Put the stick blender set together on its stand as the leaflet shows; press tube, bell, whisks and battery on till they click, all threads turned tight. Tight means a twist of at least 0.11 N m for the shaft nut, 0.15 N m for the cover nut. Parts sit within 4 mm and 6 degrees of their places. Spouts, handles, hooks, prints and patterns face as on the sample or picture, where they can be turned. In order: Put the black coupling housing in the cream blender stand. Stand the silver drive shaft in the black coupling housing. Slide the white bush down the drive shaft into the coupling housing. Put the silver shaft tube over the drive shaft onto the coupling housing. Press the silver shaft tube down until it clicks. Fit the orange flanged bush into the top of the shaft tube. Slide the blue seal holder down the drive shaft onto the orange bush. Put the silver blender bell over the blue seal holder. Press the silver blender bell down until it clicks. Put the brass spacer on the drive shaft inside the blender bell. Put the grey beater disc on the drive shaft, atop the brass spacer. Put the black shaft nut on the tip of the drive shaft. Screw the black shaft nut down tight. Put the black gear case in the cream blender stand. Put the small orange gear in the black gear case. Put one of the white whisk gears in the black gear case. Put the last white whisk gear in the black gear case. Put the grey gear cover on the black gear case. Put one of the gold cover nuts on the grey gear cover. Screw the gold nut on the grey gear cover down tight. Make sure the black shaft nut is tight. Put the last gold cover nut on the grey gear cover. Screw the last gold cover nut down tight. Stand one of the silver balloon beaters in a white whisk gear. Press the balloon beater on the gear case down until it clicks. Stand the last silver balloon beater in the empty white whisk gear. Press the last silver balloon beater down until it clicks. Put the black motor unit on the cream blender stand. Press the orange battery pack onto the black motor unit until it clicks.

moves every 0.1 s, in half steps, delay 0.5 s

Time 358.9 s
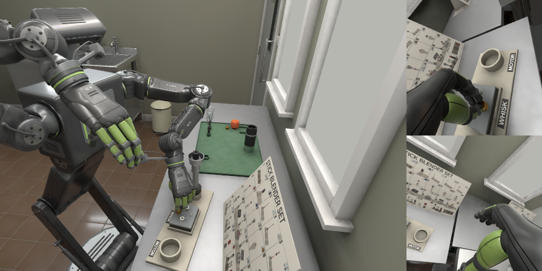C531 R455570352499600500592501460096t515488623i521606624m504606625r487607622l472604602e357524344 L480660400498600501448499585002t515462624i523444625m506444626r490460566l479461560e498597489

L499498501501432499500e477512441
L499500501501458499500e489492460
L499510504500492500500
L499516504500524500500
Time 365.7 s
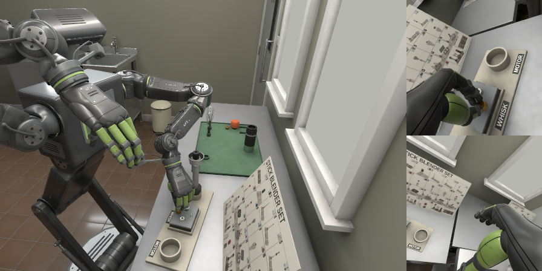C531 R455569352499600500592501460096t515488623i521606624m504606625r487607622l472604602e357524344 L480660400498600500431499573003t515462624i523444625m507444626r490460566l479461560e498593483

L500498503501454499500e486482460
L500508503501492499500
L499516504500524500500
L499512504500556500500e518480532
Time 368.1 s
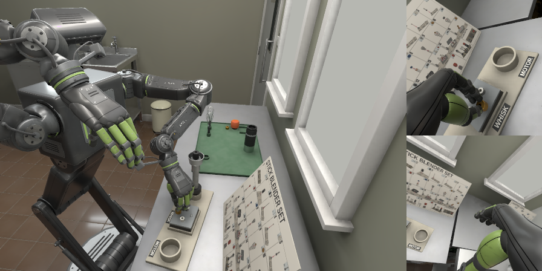C531 R455570352499600500592501460096t515488623i521606624m504606625r487607622l472604602e357524344 L480660400498600499421499561005t514463624i523444625m507441627r490460566l479461560e498589478

L499500501500458500500
L500508503500492500500
L499516504500524500500
L499512504500556500500
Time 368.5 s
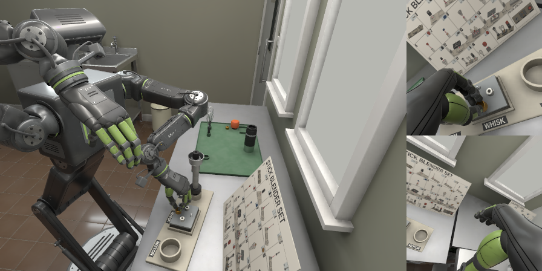C531 R455570352499600500592501460096t515488623i521606624m504606625r487607622l472604602e358524344 L480660400499600499400499497003t515462624i523444625m506444625r490460566l479461560e492594462

L497510503501582501500
L497508503501592501500
L499508504500594500500t498501500m501496502e524468569
L499508504500592500500i501500500m501496503e521466572
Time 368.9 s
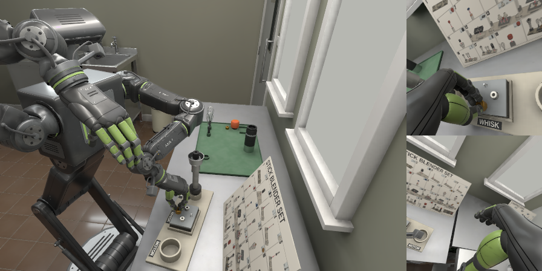C531 R455570352499600500592501460096t515488623i521606624m504606625r487607622l472604602e358524344 L480661400499600499403499476003t515462624i523444625m506445625r490460566l479461560e491597461

L499508504500594500500m501495503e516468569
L499508504500594500500e512470565
L499508504500590500500t498501501m501493504e506468551
L499508504500568500500e503472531
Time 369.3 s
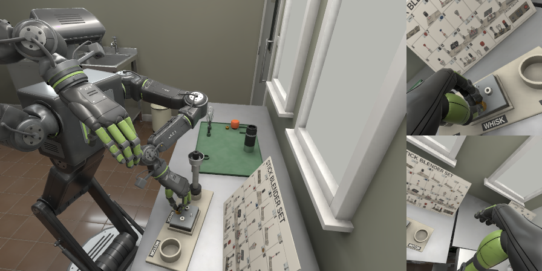C531 R455569352499600500592501460096t515488623i521606624m504606625r487607622l472604602e358524344 L480661400498600499406499534001t516461624i523444626m506447624r490460566l479461560e497590474

L499506504500542500500t497501501i499500500m501492505e500478511
L499498504500510500500m500492504
L500490503499478501500m500491504
L499490501499444501500t500500499e500528486
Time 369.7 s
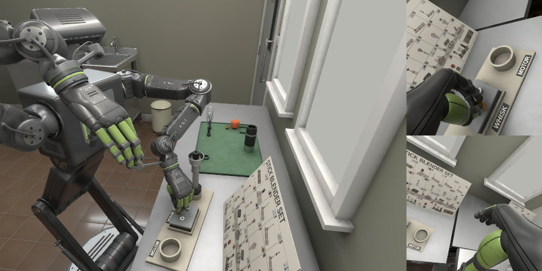C531 R455570352499600500592501460096t515488623i521606624m504606625r487607622l472604602e358524344 L480661400498600500448499586001t516462624i524444626m506447624r490460566l479461560e499582486

L497494503499422499500t502499499m500497501e497532460
L496498501499412499500m500504498
L497496500500410500500m500505498
L497498500500410500500m500505498e481530425
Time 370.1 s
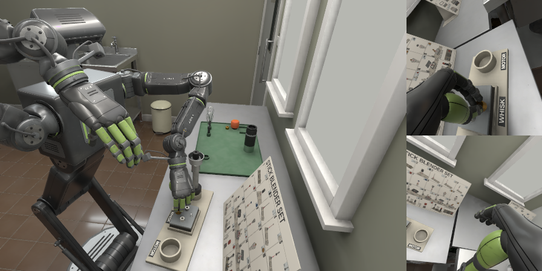C531 R455570352499600500592501460096t515488623i521606624m504606625r487607622l472604602e358524344 L479661400498600500467499594004t513463625i523444626m506444626r490460566l479461560e499580488

L499498501501410499500
L499498501501410499500e473520425
L497498503500414500500
L497496503500434500500e477516452
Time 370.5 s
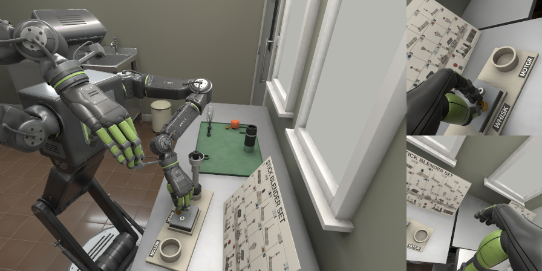C531 R455569352499600500592501460096t515488623i521606624m504606625r487607622l472604602e357525344 L480660400498600499420499561005t515462624i523444626m506441627r490460566l479461560e498588477

L497500503501458499500
L500508503501492499500
L500516503500524500500
L500512503500556500500
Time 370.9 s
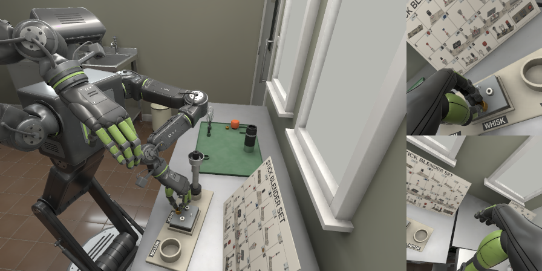C531 R455570352499600500592501460096t515488623i521606624m504606625r487607622l472604602e358524344 L480660400499600499400499497003t515462624i523444626m506444626r490460566l479461560e492593462

L497508503500580500500m500498501
L497508503501592501500
L497508503501594501500m500496502
L499508504500594500500t499501501i501501500m500495503
